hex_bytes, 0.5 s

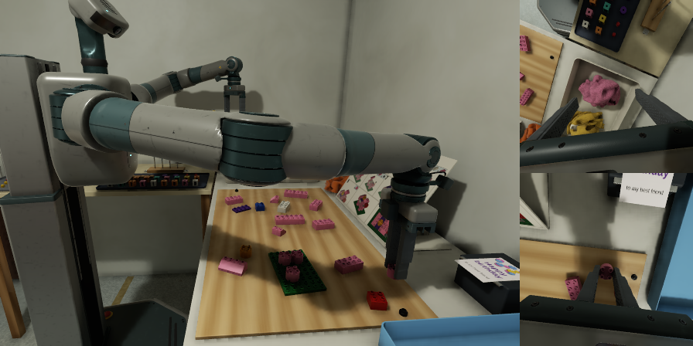R 307 370 536, 0 100 -1, 7 -1 -100, 30. L -126 138 1429, 0 100 0, -59 0 81, 128. Base. Camera 429, 0 28 96, 100 -2 0

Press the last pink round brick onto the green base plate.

1F66B677881980A6F4DC78038037FE800800800000800800800
